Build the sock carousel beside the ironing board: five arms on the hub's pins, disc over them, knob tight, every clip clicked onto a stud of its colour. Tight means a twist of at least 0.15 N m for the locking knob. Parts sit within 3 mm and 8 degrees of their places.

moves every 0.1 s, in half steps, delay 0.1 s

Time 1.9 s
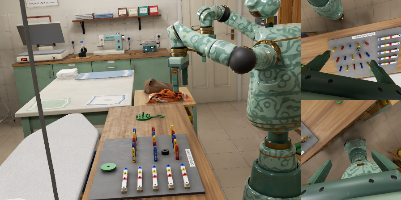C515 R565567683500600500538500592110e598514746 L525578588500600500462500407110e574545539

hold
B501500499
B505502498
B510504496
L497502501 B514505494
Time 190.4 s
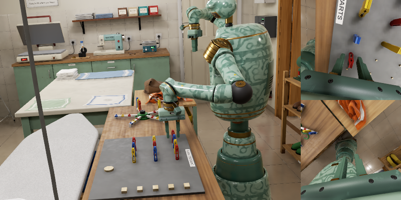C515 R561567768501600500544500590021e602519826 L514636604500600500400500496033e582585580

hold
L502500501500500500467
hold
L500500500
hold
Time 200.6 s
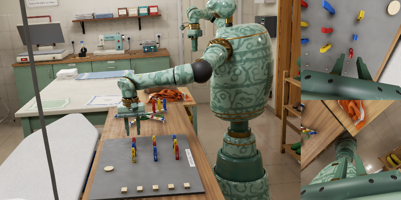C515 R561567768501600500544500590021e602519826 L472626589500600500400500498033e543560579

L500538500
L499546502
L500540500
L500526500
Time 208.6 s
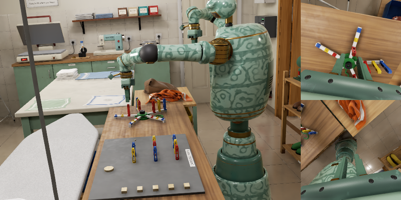C515 R560567768501600500544500590021e602519826 L462617701499600500498500600033e496546638

L531474386499454497500
L534488377499450497500
L535496375498450499500
L538500375498450499500
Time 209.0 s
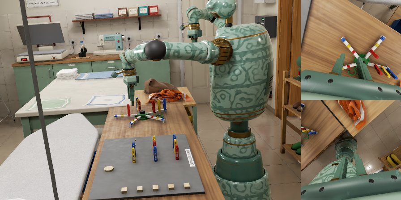C515 R560567768501600500544500590021e602519826 L469613676499600500464499593033e504543614

L538500375499448497500
L537502374499448497500
L535502375498450499500
L537502376498450499500
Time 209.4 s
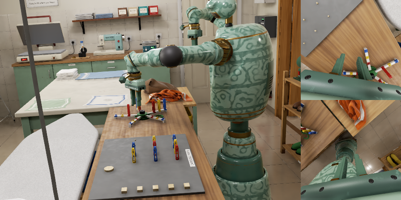C515 R560567768501600500544500590021e602519826 L476613649499600500431499573033e522549592

L537502376498450499500
L535502375498450499500
L537502374499448497500
L537506376499450497500e593554467
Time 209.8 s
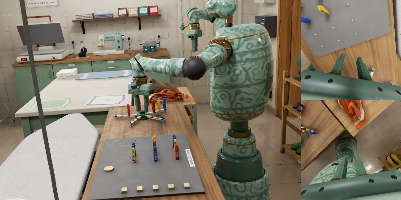C515 R561567768501600500544500590021e602519826 L484613622499600501409499542033e543560579

L536512378498450499500e586548477
L534522384498452499500e576538485
L532530392497458498500e566528490
L523538420497468498500e544528498
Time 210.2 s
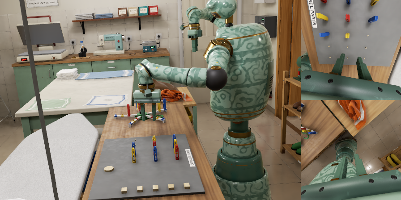C515 R561567768501600500544500590021e602519827 L491617597499600501400499509033e560569575

L516544449498478499500e528524501
L508540472498488499500
L503528488
L502512497
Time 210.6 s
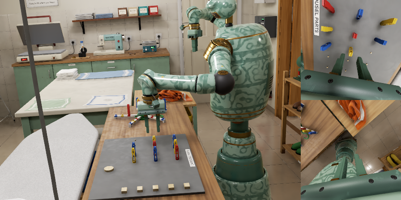C515 R561567768501600500544500590021e602519826 L493625590500600500400500498033e564573575

hold
hold
hold
L500510500
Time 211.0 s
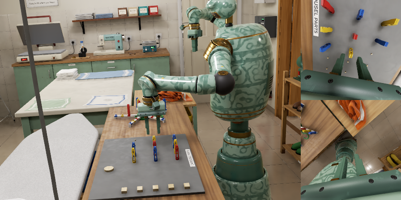C515 R561567768501600500544500590021e602519826 L493625590500600500400500498033e564573575

L500524500500498500500
L501538498
L501546498499498502500e504520505
L503538499e504520505
